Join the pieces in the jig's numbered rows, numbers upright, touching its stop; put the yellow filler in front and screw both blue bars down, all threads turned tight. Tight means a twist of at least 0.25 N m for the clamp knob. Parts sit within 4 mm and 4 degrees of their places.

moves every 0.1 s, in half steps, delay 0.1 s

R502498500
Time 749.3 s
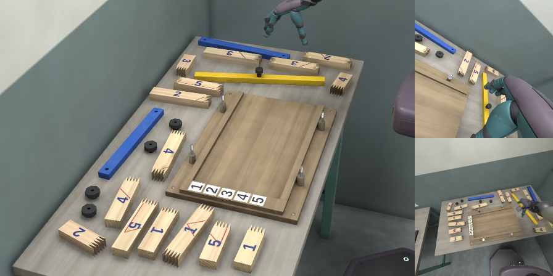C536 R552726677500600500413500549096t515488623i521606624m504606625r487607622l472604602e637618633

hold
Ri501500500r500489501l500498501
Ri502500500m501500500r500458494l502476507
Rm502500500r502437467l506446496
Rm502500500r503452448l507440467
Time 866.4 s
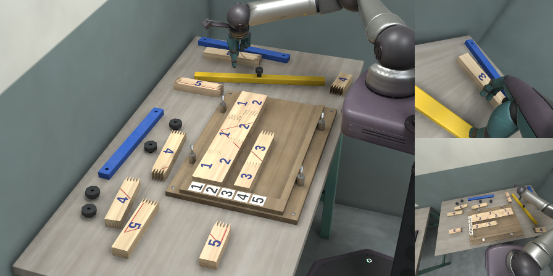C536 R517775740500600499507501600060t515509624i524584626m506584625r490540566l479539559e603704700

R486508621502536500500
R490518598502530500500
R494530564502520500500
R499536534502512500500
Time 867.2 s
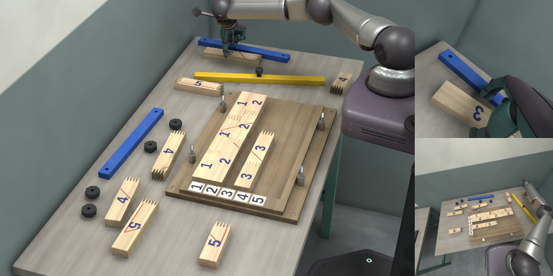C536 R514781765500600500533500594060t515509624i524584626m506584625r490540566l479539559e582711694

hold
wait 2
R501498496
hold
hold
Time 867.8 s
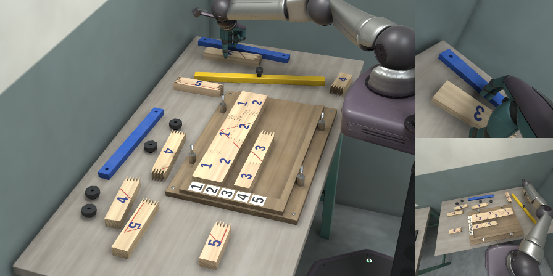C536 R514782765500600500533500594060t515509624i524584626m506584625r490540566l479539559e582711694

hold
R501510496t500505500i500496500m500495500
R501522496
R501530496t500505500i500495500m500495500
R500528498t500504500i500495500m500495500
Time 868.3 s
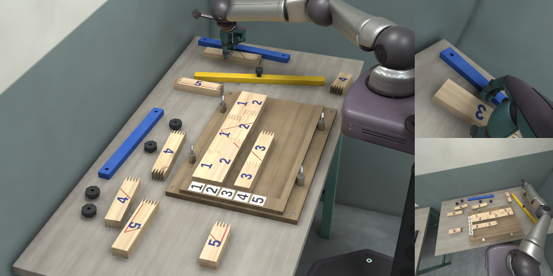C536 R513784765500600500533500594052t515513624i524581626m506580626r490540566l479539559e582712693

R502520498t500504500i500495500m500495500
Rt500504500i500494500m500495500
Rt500504500i500494500m500495500
R500498498t500504500i500494500m500499500
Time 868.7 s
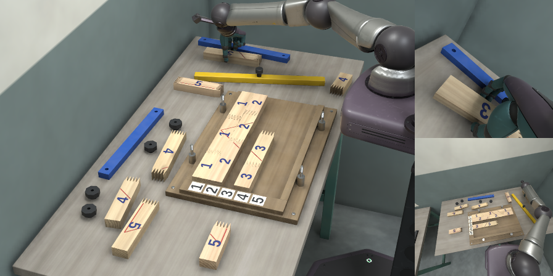C536 R514787765500600500533500594041t515518625i524574626m506574626r490540566l479539559e581714693

Rt500501500i500499500m500499500
Rt501516497i499493498m500493497r500500499l500500499
Rt502531491i498485496m500485495r500500497l500500497
R500494498t504540485i498480494m499481493
R502482498m499481493r500500497l501500497
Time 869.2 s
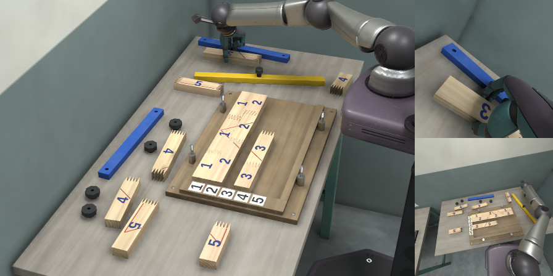C536 R513787765500600500533500594036t515520624i524571625m507572625r490540564l479539557e581714693

R503462496t504539485i497478493m499479492r500500497
R506434489500504500500r500500497l501501498e519472509
R510414475500510500500t504539485r500500497l500500498
R519416446500524500500
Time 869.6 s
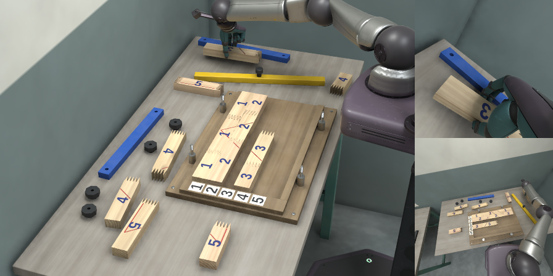C536 R514781764500600500534500594036t515521624i523571625m506571625r490540560l479540555e582712694

R528432417500536500500r500501497l500500498
R538460389500550500500
R545478374500556500500
R548492364500562500500r499501499l500501499
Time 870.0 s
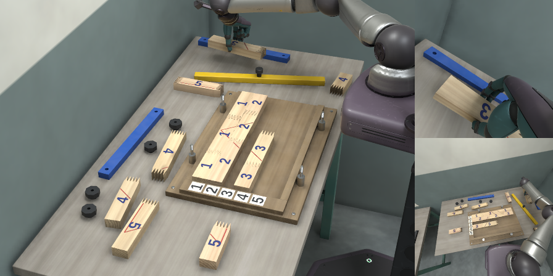C536 R518771751500600500552500585036t515521624i523571625m506571625r490541557l479540552e588705696

R549496360498564500500e513486506
R549498358498564500500
R549498358498564498500r500501499l500501499
R549498358498564498500
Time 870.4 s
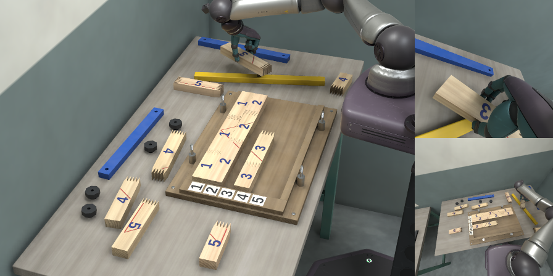C536 R525770729499600501578500562035t515521624i523571625m506571625r490541557l478541552e592703698

R549500358498564498500
R549500358498564500500
R551500358498564498500
R551498360498564500500
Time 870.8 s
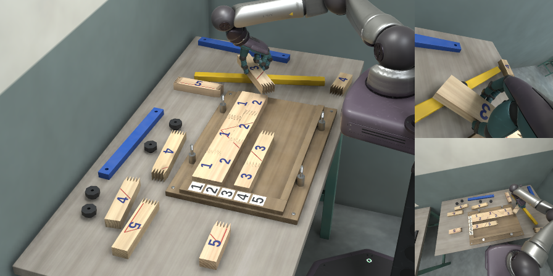C536 R533771707499600501595501532035t515521624i523571625m506571625r490542556l478542551e594705698

R551500358496564497500
R549500358496566499500
R549500360496564499500
R545500370498560500500
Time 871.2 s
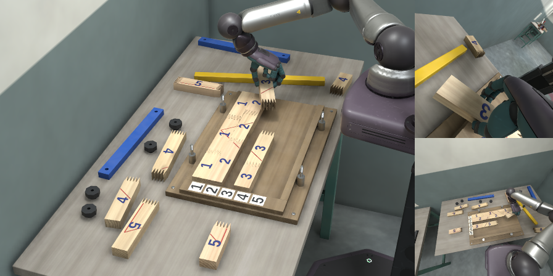C536 R541771685499600501600501497035t515521624i523571625m506571625r490542556l478542551e597703699

R541506383498554500500
R530524414498540498500
R519544444496526499500
R509556471
